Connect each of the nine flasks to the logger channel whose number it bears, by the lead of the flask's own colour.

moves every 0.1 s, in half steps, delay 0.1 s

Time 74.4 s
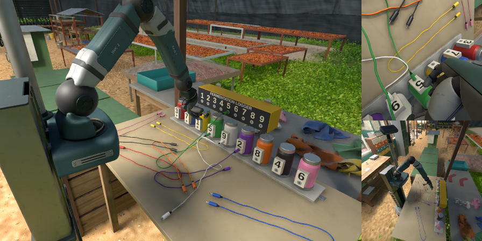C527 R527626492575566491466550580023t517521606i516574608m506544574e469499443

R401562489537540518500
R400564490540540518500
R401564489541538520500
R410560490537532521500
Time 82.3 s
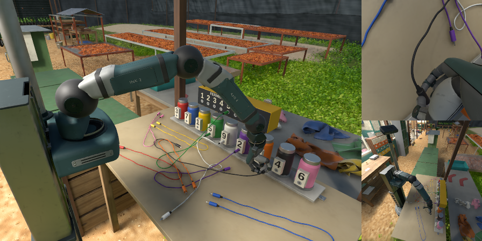C527 R593653426565568466454571554000t515535606i518557608m505541564e508539417

R527524518
R519516513
R510508507
hold
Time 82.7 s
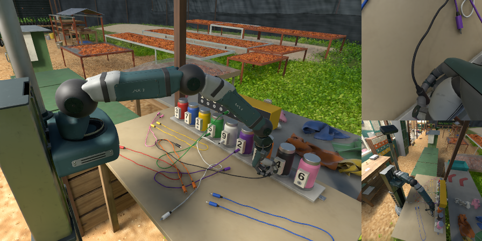C527 R600658430566568468453571552000t515535606i518557608m505541564e510553419

hold
R500498500500498500500
R500500500
hold
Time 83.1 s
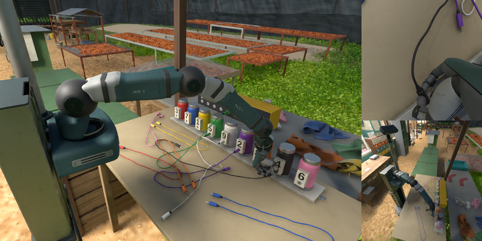C527 R600658430567567468453571552000t515535606i518557608m505541564e510552419

hold
R500500500499498496500
R503502500500496490500
R502502499500494490500
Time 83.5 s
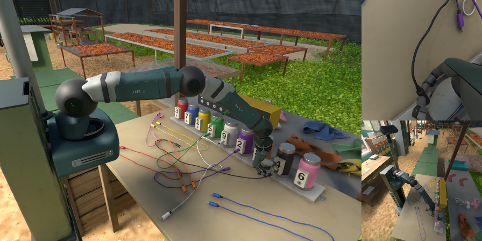C527 R600659430568567469453572552000t515535606i518557608m505541564e510552419

R502502499500494490500
R504500502500496493500
R506500505
R507502507
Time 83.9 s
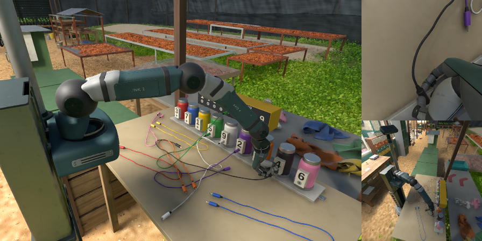C527 R601659430573562471456575550000t515535606i518557608m505541564e509550418

R507500507
R507500507500500500500
R507500507
R506500505
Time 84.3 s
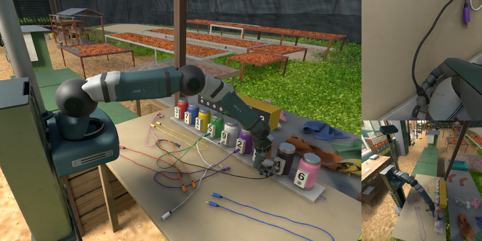C527 R603659432573562472456575550000t515535606i518557608m505541564e510553419

R506500505
hold
hold
R506498505
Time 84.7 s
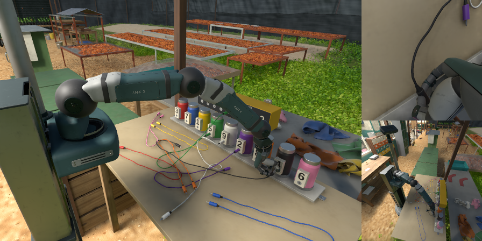C527 R604659433573562472456575550000t515535606i518557608m505541564e510554419

R511496509
R514498510500498500500
R514498510
R514496510500500500500
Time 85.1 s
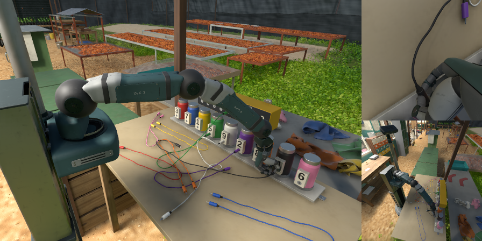C527 R605659434573562472456575550000t516535605i518557608m505541564e510556420

R515496511500500500500
R516496508
R515494507500498500500
hold
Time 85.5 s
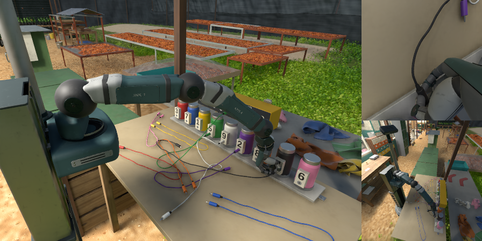C527 R606659435573563472455574550000t517535605i519557608m505541564e510558420

hold
hold
R511496505t501512494i502488493
R508496504500500500500t499500500i500499500
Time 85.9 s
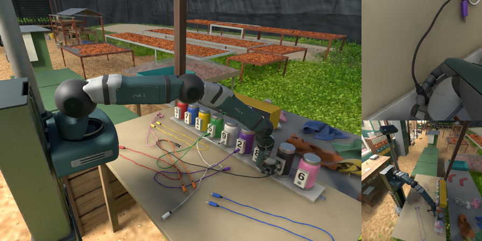C527 R606659435573563473454574549000t518535605i519557608m505541564e510559420

R506498501t499498500i498501500
R502500499t499496501i496503499
R496496501t498489500i498509499m500500503
R490490503t498485500i497516499m501501505
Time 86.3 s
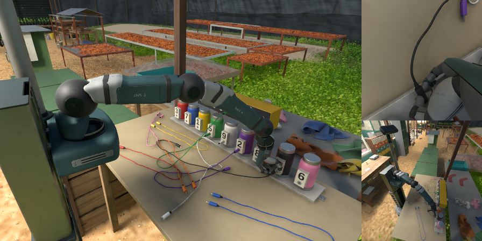C527 R606659436573563473454574549007t518530606i519562607m505540564e510557421

R481486504t499491500i497512500m501501506
R475480506500498500500t500497500i499505500m501501505
R467478509500500500500m500502505
R458476510503504500500t500501500i500499500m500502504
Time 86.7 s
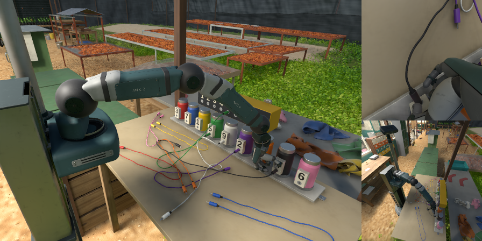C527 R602655437573563473454574549022t517521606i517573607m506542571e509551421

R445476509504510499500
R437476508507514500500
R429476506507518500500
R421476507510520500500
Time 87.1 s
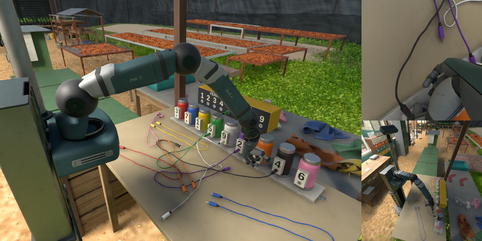C527 R587649438571564469460572557022t516521606i517572607m506543574e504532423

R410476508512524499500
R403476508514526500500
R395472508514528500500
R388470508516528501500
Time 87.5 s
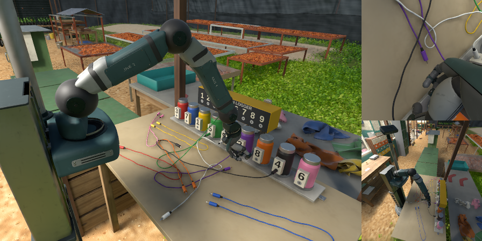C527 R569645439566566464471567569022t516521606i517572607m506543574e498520424

R383472512518530502500
R383474519518530502500
R391478536522530504500
R396484554525530504500
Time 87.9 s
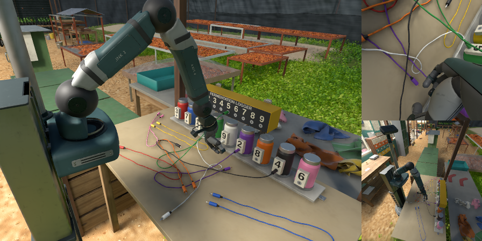C527 R540638444556573460491554584022t516521606i517572607m506543574e484502427

R406492574526530506500
R415498587530530508500
R421500596531530510500
R422500597531528512500
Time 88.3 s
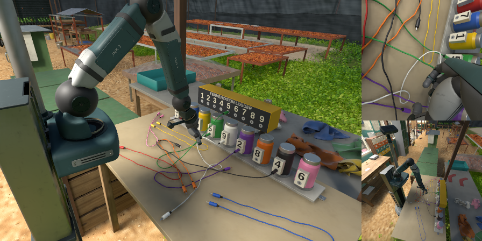C527 R523637459545582464507537593022t516521606i517572607m506543574e477499433

R420500598529526514500
R420502598530526515500
R420502598532526517500
R420502598531526520500
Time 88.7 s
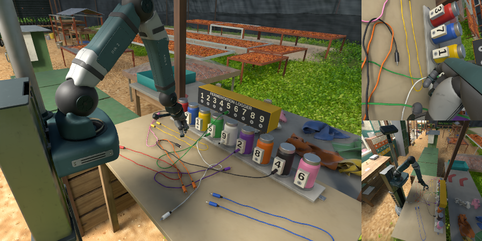C527 R504637482527594479526514596022t516521606i517572607m506543574e467499444

R422502597531526522500
R423506599530526525500
R427512601529526526500
R432520602529526526500
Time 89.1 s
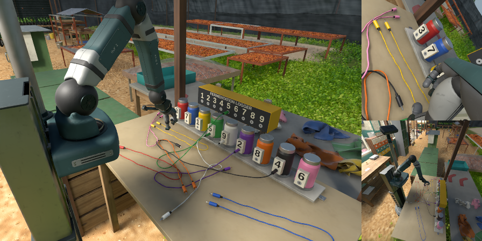C527 R489638500510599495541501591022t516521606i517572607m506543574e461501451

R439530604527526528500
R445536605526526530500
R449540605525528531500
R452544602524526530500
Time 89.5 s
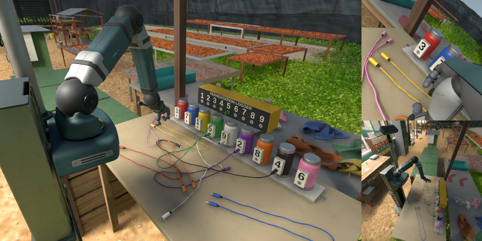C527 R474646526486598517561495579022t516521606i517572607m506543574e455514466

R457544594522524528500
R463542583519520526500
R472544561513514518500
R480546541509508513500
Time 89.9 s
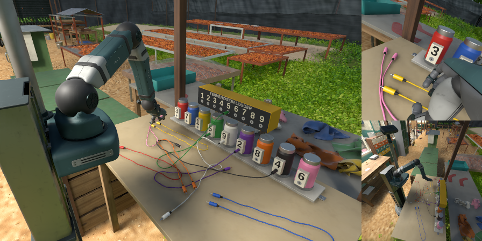C527 R465655544472591532573498568022t516521606i517572607m506543574e451527475

R489542523
R497534510
R500518503
hold
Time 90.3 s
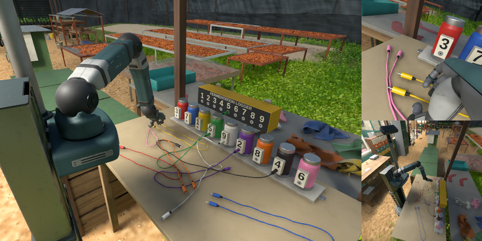C527 R464662548470589534574499567022t516521606i517572607m506543574e451535478

hold
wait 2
R484508533500496500500t501505500i501495500
R470516561500492500500
R475514545i501495500
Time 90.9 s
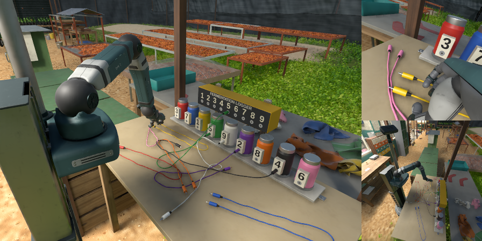C527 R461663552469589534573499569018t517524606i517570607m506543574e449539480

R492506516500498500500
R500514503t500501500
R498528501t500497500
R498532504t500503499i501495498m500500499
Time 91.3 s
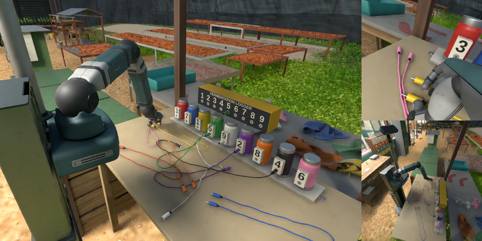C527 R459667556469589533571499570013t517527606i518566607m506543574e448543481

R500526503t500502500i500499500m500500501
R500514497t500505499i500496499m500500499
Rt500501501i499502501m500500501
hold
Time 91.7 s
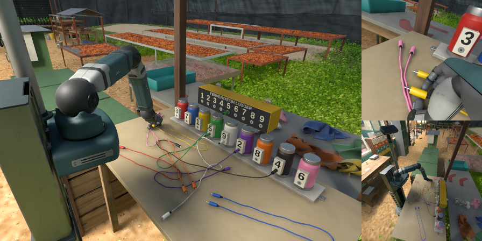C527 R459671557469589533571499570010t518529606i518563607m506543573e448546481

hold
hold
hold
Rt499499500
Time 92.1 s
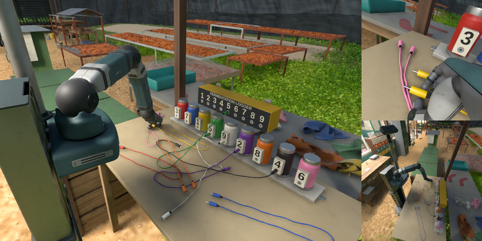C527 R459671557469589533571499570011t518529606i517565607m506543574e448546481

Rt499505500i500495500
hold
R503500500i501495500
Ri501495500
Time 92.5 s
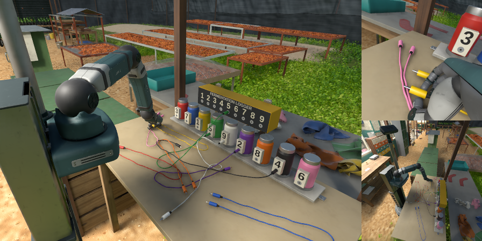C527 R459671557469589533571499570007t518531607i518561608m506543574e448546481

Ri501495500
R500502500t500503499i500498500
Rt500503498i500496498m500500499
Rt501513493i502488493m500500497
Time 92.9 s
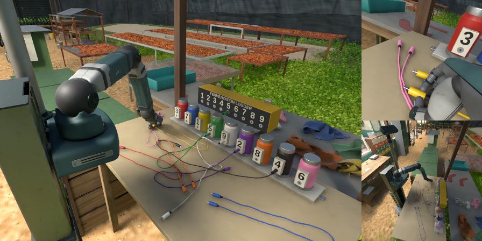C527 R459671557469589533571499570003t518533607i519558608m506543574e448546481

Rt502520488i504481487
Rt503522487i505480486m500500497
Rm500500497
Ri505479486m500500497
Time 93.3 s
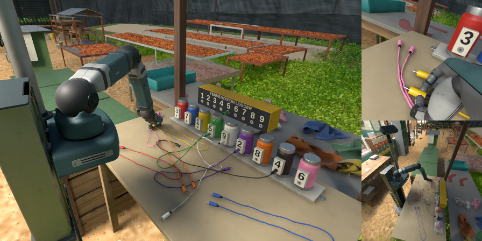C527 R459671557469589533571499570001t518534606i519557607m506543571e448546481

Rm500500497
Rt503522486m499497495
hold
hold
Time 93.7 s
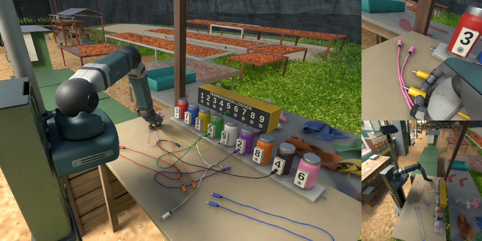C527 R459671557469589533571499570000t518535606i518557608m506543567e448546481

hold
hold
R500502500
hold
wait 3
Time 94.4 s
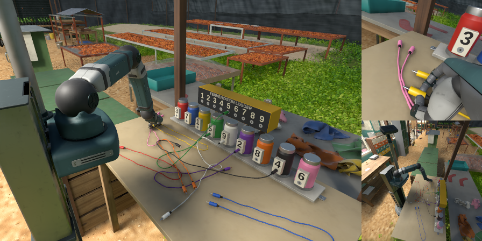C527 R459671557469589533571499570000t518535606i518557608m506540564e448546481

R500488500
R502472499501502502500
R512458489500510507500
R524452475498520514500
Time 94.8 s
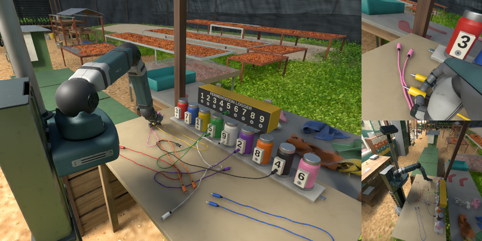C527 R460666556468588534574501568000t518535606i518557608m506540564e449541480

R539454465497532524500
R549460455496542530500
R555462449496546532500
R556462448496548532500
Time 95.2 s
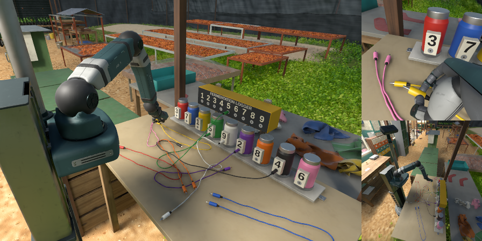C527 R470656547461582543588519544000t518535606i518557608m506540564e454529475

R556464448499550533500
R556466451499552533500
R556474455498552531500
R558484457498552531500
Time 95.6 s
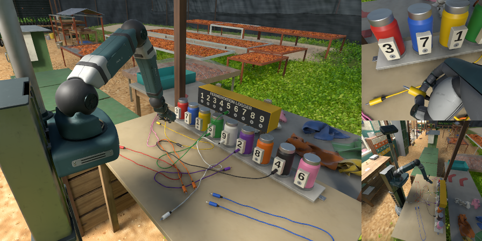C527 R480649538461573556591539512000t518535606i518557608m506540564e458522470

R558496457498554528500
R560502460500554527500
R559508463500554527500
R561512464499554526500
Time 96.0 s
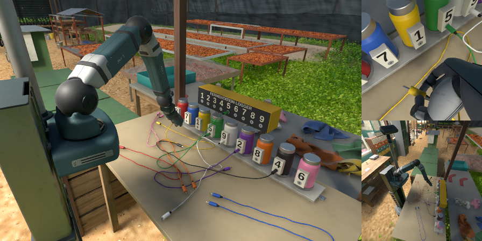C527 R495648529473565571575560472000t518535606i518557608m506540564e465519464

R561516469499552523500
R559516476499548520500
R558520486500542517500
R557526494499536516500
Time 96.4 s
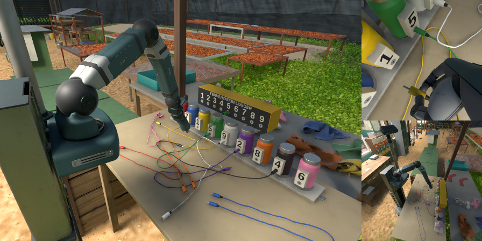C527 R508652524491562578549571449000t518535606i518557608m506540564e471523463

R547528508499522508500
R538530515500510503500
R526524516
R518516512
